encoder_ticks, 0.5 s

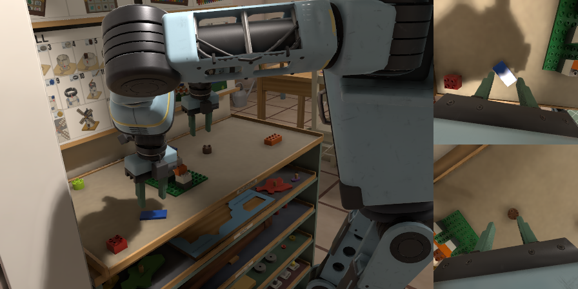R joints 85 44 -91 102 -114 83 -76, 466 -239 900, 10 -12 -99, -68 -73 2, 47. L joints 104 26 -124 96 80 -51 42, 473 134 864, 14 -6 -99, -54 -84 -2, 47. Torso joints 501. Base. Camera 106 815 1305, 26 -89 -38, -96 -26 -5
3011,2545,1011,3209,756,2997,1182,47,3231,2347,636,3145,2962,1465,2524,47,501,0,0,2048

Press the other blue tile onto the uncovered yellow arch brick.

2978,2575,999,3247,707,2977,1264,47,3238,2337,638,3173,2902,1424,2827,47,500,0,0,2048
